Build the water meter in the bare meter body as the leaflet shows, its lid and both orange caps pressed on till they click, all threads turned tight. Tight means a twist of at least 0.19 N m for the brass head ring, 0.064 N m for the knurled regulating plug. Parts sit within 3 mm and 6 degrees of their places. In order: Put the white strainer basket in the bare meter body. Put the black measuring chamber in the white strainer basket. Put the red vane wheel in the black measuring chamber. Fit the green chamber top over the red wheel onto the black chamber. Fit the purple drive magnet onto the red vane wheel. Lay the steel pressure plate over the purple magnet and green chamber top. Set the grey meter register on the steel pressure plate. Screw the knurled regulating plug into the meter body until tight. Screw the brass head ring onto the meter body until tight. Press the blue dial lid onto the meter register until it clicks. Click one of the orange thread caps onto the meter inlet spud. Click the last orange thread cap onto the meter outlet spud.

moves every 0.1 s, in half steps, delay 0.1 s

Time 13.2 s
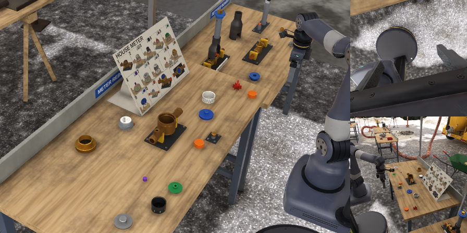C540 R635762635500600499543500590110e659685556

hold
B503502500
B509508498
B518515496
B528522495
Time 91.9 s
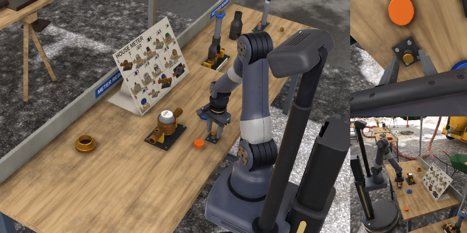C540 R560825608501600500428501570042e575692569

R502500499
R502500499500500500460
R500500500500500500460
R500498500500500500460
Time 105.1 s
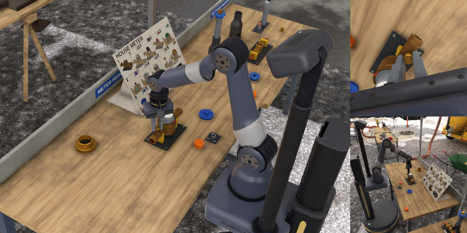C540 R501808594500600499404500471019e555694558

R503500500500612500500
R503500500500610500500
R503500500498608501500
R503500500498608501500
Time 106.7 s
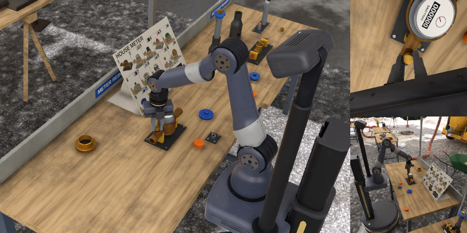C540 R501808593501600499599499513019e555694558

R503500500500610500500
R503500500500608500500
R503500500500610500500
R503500500498612501500
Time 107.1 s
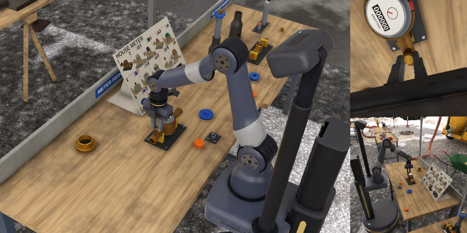C540 R501808593500600499577499436019e555694558

R503500500498610501500
R503500500499610498500
R503500500499600498500
R503500500500580500500
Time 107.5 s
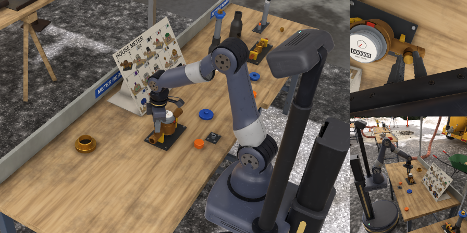C540 R501808593500600499503499400019e555694558

R503500500500552500500
R503500500498524501500
hold
hold
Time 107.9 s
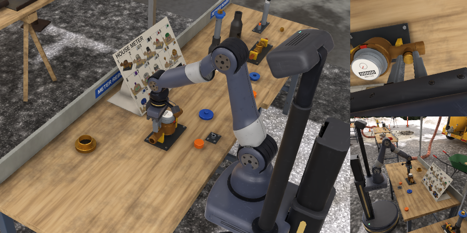C540 R501808594500600500462499408019e555694558

R503500500499498498510
hold
hold
hold
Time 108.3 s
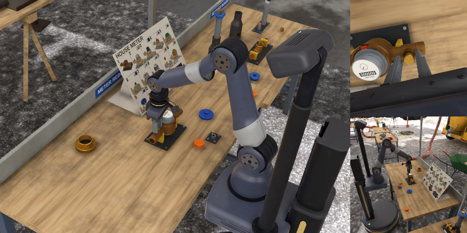C540 R501808594501600499462499408029e555694558

R502498499501496502500
R502498499501472502500
R500498500500444500500
R501500502500418500500
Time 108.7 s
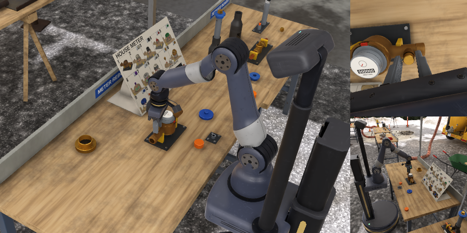C540 R501808593500600500476500403029e555694558

R503500500500400500500
R502500499500392500500
R500498500500392500500
R501500502500390500500
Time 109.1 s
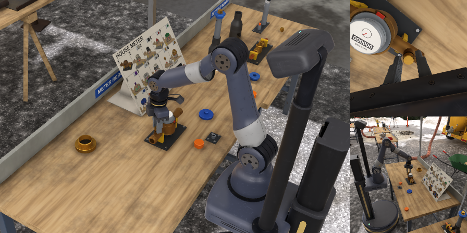C540 R501808593501600499549499413029e555694558

R503500500500392500500
R502500499500390500500
R502498499501390502500
R501498502501390502500
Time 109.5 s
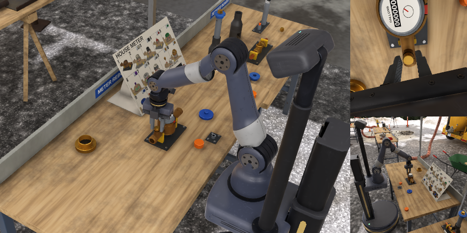C540 R501808593501600499597499477029e555694558

R501500502500390500500
R500500500500392500500
R502500499500390500500
R502498499500390500500
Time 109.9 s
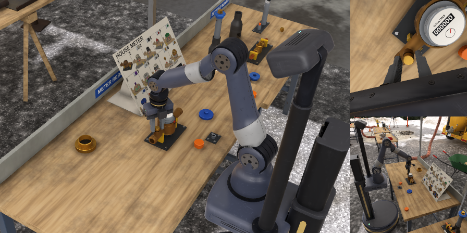C540 R501808594500600500583500556029e555694558

R503498500500390500500
R501500502500390500500
R501500502501390502500
R502500499501390502500
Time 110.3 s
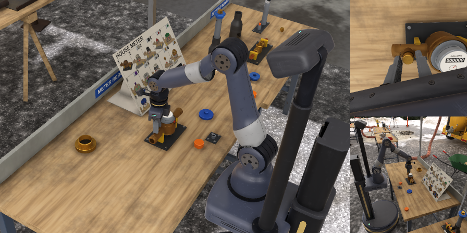C540 R501808594500600499514500599029e555694558

R502498499500390500500
R500498500500390500500
R501500502501392502500
R503500500501390502500
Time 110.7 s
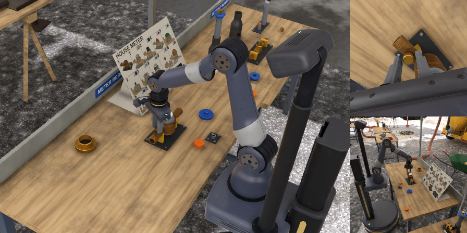C540 R501808594500600499437501578029e555694558

R502500499503390500500
R500500500502392499500
R500498500500390500500
R503498500500392500500
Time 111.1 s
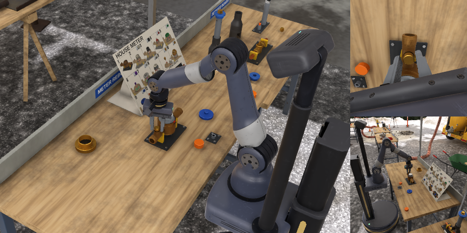C540 R501808594500600500400500505029e555694558

R503500500501394502500
R502500499501410502500
R502498499500430500500
R500498500500460500500
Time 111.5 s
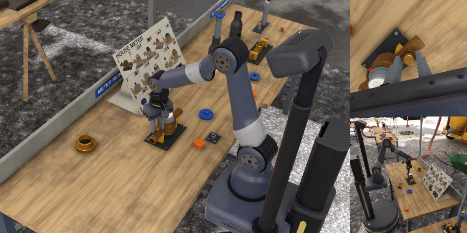C540 R501808593500600500422500438029e555694558

hold
R503500500500498500500
hold
hold
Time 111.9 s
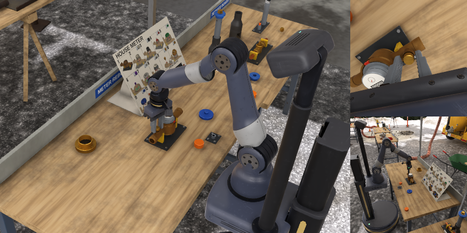C540 R501808593500600499430500429029e555694558

R500498500500502500471
hold
hold
R503500500
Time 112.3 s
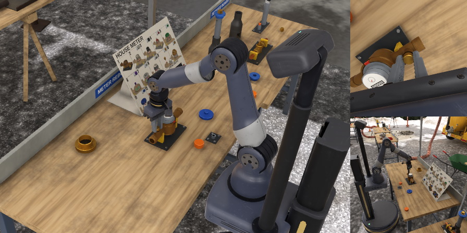C540 R501808594500600499429500429020e555694558

R503500500500504500500
R503500500500526500500
R503500500500554500500
R503500500500582500500
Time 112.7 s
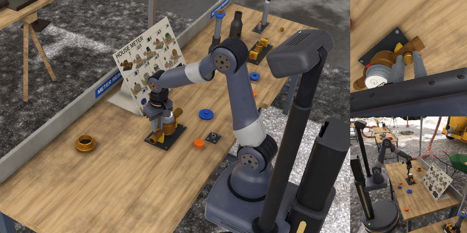C540 R501808594500600499420500440019e555694558

R503500500500600500500
R503500500498608501500
R503500500498610501500
R503500500500608500500
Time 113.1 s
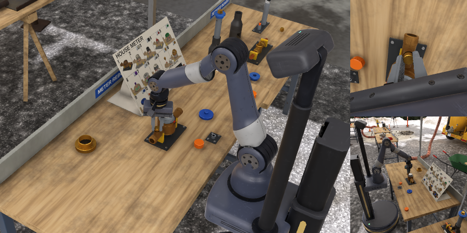C540 R501808594500600500401500511019e555694558

R503500500500610500500
R503500500498610501500
R503500500498608501500
R503500500498608501500
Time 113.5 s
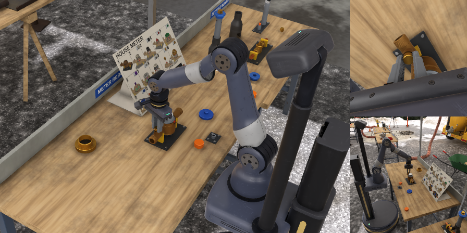C540 R501808594500600500441500581019e555694558

R503500500499608498500
R503500500499608498500
R503500500498610501500
R501500502498610501500
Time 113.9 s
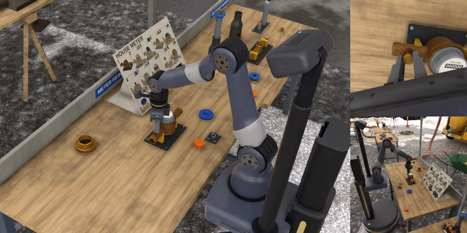C540 R501808593500600500520500598019e555694558

R501500502497608500500
R503500500497610500500
R503500500500608500500
R503500500500610500500
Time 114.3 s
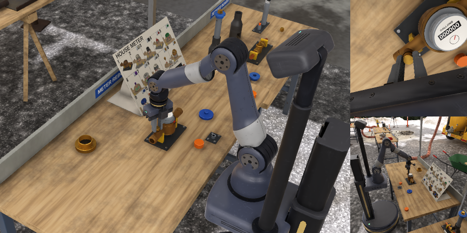C540 R501808593500600500586500551019e555694558

R503500500498608501500
R503500500498610501500
R503500500498608501500
R503500500497612500500
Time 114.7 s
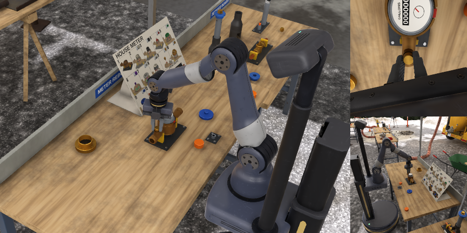C540 R501808593500600500596500472019e555694558

R503500500499610498500
R503500500500610500500
R503500500500610500500
R503500500499608498500
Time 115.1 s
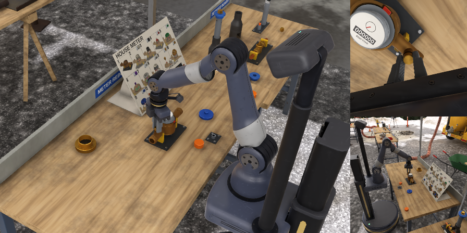C540 R501808593500600499543499410019e555694558

R503500500499606498500
R503500500500590500500
R503500500498570501500
R503500500497540500500
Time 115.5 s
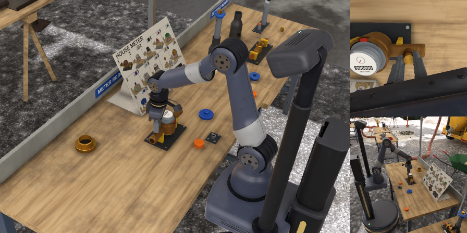C540 R501808593500600500472500404019e555694558

hold
R503500500500502500500
hold
hold
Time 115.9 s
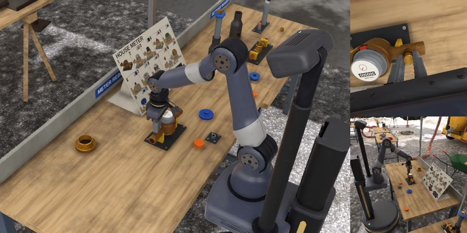C540 R501808593500600500461500408019e555694558

R503500500500498500510
hold
hold
hold
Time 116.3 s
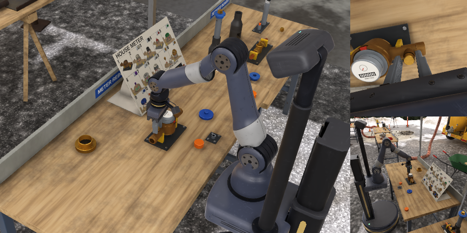C540 R501809594500600499462499408029e555694558

R500500500500496500500
R500500500500472500500
R500498500500444500500
R502498499500418500500
R503500500500400500500
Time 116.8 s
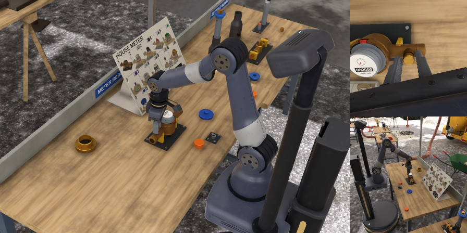C540 R501809594500600499482499402029e555694558

R503500500500392500500
R503498500500392500500
R502498499500390500500
R500500500500392500500
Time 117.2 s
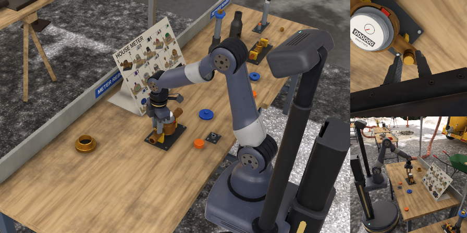C540 R501809594501600499558499418029e555695558

R500500500500392500500
R503498500500392500500
R503498500501392502500
R503500500501390502500
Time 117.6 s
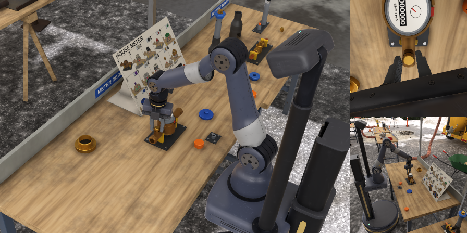C540 R501809594501600499599499487029e555695558

R500500500500390500500
R500498500500390500500
R500498500500392500500
R503500500500392500500
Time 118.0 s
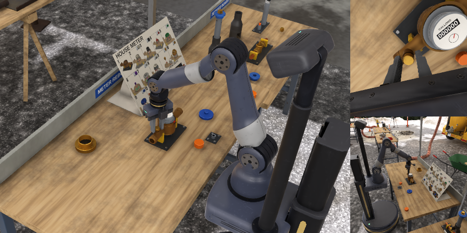C540 R501809594500600500576500565029e555694558

R503500500500392500500
R503500500500390500500
R500498500501392502500
R500498500501390502500
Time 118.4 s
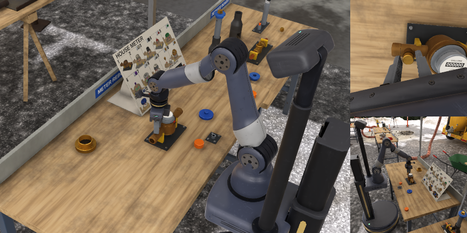C540 R501809594500600499504500600029e555694558

R502498499500390500500
R503500500500390500500
R501500502501390502500
R500500500501390502500
